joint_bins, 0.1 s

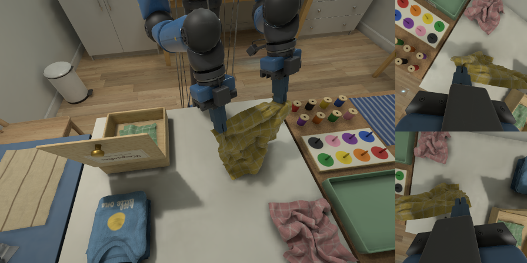R joints -20 11 106 1 -93 -2, 546 -45 230, 37 15 -92, 37 -93 0, 2. L joints -19 -1 121 -16 -101 35, 469 145 229, 37 15 -92, 37 -93 0, 2. Torso joints 789. Base. Camera 824 -124 609, -58 4 -81, 12 99 -4

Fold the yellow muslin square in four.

128 119 130 128 134 128 14 122 120 126 127 133 136 1 128 128 128 128
